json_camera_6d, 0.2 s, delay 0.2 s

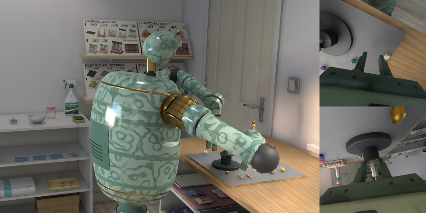R 288 202 1759, -33 33 88, -93 4 -37, 34. L 236 186 1884, -3 98 19, -51 -18 84, 34. Base. Camera 590, 3 -98 -19
{"right": {"position": [0.288, 0.202, 1.759], "rotation": [0.160, 0.943, -0.292, -0.929, 0.044, -0.366], "gripper": 0.034}, "left": {"position": [0.236, 0.186, 1.884], "rotation": [-0.857, 0.072, -0.510, -0.514, -0.180, 0.839], "gripper": 0.034}, "base": [0.000, 0.000, 0.000]}

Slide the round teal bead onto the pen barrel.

{"right": {"position": [0.291, 0.199, 1.751], "rotation": [0.160, 0.942, -0.293, -0.929, 0.044, -0.368], "gripper": 0.034}, "left": {"position": [0.244, 0.186, 1.882], "rotation": [-0.857, 0.073, -0.510, -0.515, -0.178, 0.839], "gripper": 0.034}, "base": [0.000, 0.000, 0.000]}
